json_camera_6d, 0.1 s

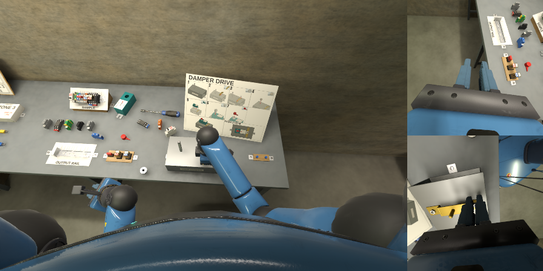R 14 113 833, 0 49 87, -6 87 -49, 9. L -386 200 663, -73 12 67, 30 -83 47, 22. Base. Camera 881, 0 -49 -87
{"right": {"position": [0.014, 0.113, 0.833], "rotation": [0.998, 0.054, -0.033, -0.063, 0.872, -0.486], "gripper": 0.009}, "left": {"position": [-0.386, 0.200, 0.663], "rotation": [-0.612, -0.542, -0.576, 0.297, -0.832, 0.469], "gripper": 0.022}, "base": [0.000, 0.000, 0.000]}

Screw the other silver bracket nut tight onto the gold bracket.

{"right": {"position": [0.013, 0.114, 0.833], "rotation": [0.985, 0.149, -0.086, -0.172, 0.860, -0.480], "gripper": 0.000}, "left": {"position": [-0.386, 0.200, 0.663], "rotation": [-0.612, -0.542, -0.575, 0.297, -0.832, 0.469], "gripper": 0.022}, "base": [0.000, 0.000, 0.000]}
